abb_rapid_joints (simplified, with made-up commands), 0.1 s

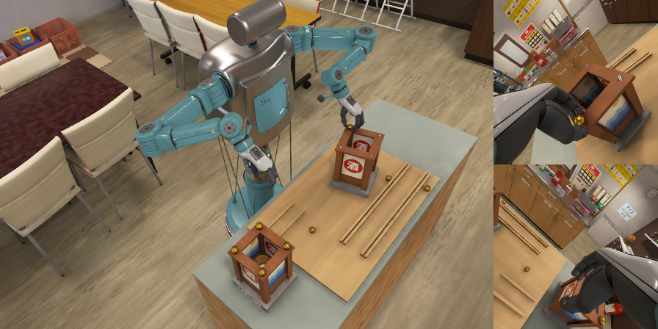R joints 111 89 -90 131 76 -74 44, 400 -361 1155, 0 0 -100, 100 0 0, 46, tips 15 16 124, 21 77 125, 4 77 125. L joints 92 41 -94 131 49 -91 96, 428 138 1054, -1 0 -100, -99 -11 0, 21, tips 15 -28 124, 24 -64 125, 6 -64 125. Torso joints 380. Base. Camera 986 -939 2101, -52 45 -73, 73 68 -10
T_ROB_R: MoveAbsJ [110.7,89.2,-90.5,131.3,75.5,-74.4,44.1], v10, fine, tool0;
T_ROB_R: g_MoveTo 46.1;
T_ROB_R: Set_thumb [14.9,16.1,124.3];
T_ROB_R: Set_index [20.9,77.0,125.5];
T_ROB_R: Set_middle [4.4,77.4,125.4];
T_ROB_L: MoveAbsJ [92.1,41.5,-94.1,130.7,48.5,-90.9,96.3], v10, fine, tool0;
T_ROB_L: g_MoveTo 20.8;
T_ROB_L: Set_thumb [15.4,-28.4,124.2];
T_ROB_L: Set_index [24.0,-64.1,124.8];
T_ROB_L: Set_middle [6.3,-64.3,125.4];
Set_torso [379.7];
Set_base [0.0,0.0,0.0];

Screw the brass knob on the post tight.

T_ROB_R: MoveAbsJ [110.5,89.3,-90.6,131.3,75.3,-74.2,44.2], v10, fine, tool0;
T_ROB_R: g_MoveTo 46.3;
T_ROB_R: Set_thumb [15.0,15.7,124.4];
T_ROB_R: Set_index [20.9,77.3,125.5];
T_ROB_R: Set_middle [4.4,76.9,125.3];
T_ROB_L: MoveAbsJ [93.6,50.9,-96.0,130.4,52.0,-68.1,66.6], v400, fine, tool0;
T_ROB_L: g_MoveTo 3.4;
T_ROB_L: Set_thumb [16.5,-41.6,120.7];
T_ROB_L: Set_index [23.0,-58.7,123.9];
T_ROB_L: Set_middle [6.3,-57.2,122.8];
Set_torso [380.6];
Set_base [0.0,-0.1,0.0];
